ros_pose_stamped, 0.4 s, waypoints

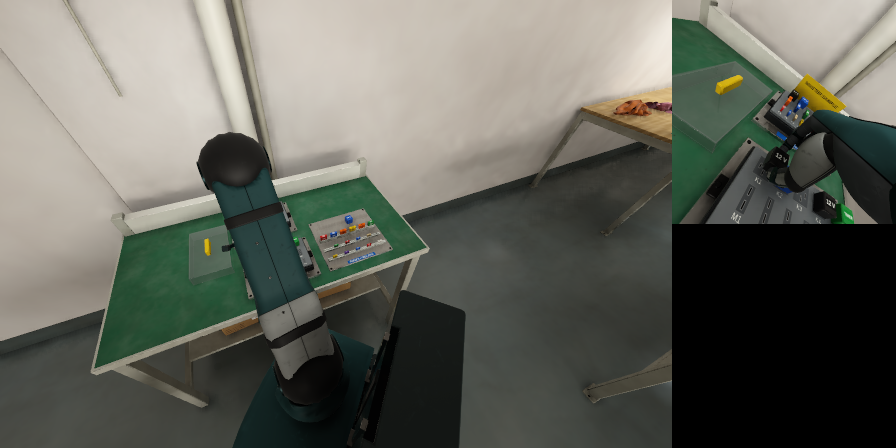R 468 -315 896, 7 7 -99, 67 -74 0, 13, tips 15 27 124, 16 65 125, 7 45 63. Base. Head -68 46. Camera -29 98 1618, 26 -64 -72, -93 -38 0
pose: {position: {x: 0.4680, y: -0.3154, z: 0.8961}, orientation: {x: -0.931, y: -0.361, z: -0.047, w: 0.019}}
gripper: {position: 0.0127}
thumb: {thumb_x: 0.0151, thumb_y: 0.0275, thumb_z: 0.1240}
index: {index_x: 0.0155, index_y: 0.0655, index_z: 0.1253}
middle: {middle_x: 0.0066, middle_y: 0.0449, middle_z: 0.0630}
base: {forward: 0.0000, left: 0.0000, turn_left: 0.000}
head: {pan: -1.184, tilt: 0.804}

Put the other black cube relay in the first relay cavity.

pose: {position: {x: 0.4688, y: -0.3136, z: 0.8917}, orientation: {x: -0.931, y: -0.361, z: -0.046, w: 0.019}}
gripper: {position: 0.0000}
thumb: {thumb_x: 0.0157, thumb_y: 0.0371, thumb_z: 0.1218}
index: {index_x: 0.0170, index_y: 0.0546, index_z: 0.1223}
middle: {middle_x: 0.0065, middle_y: 0.0445, middle_z: 0.0635}
base: {forward: 0.0002, left: 0.0000, turn_left: 0.000}
head: {pan: -1.182, tilt: 0.804}
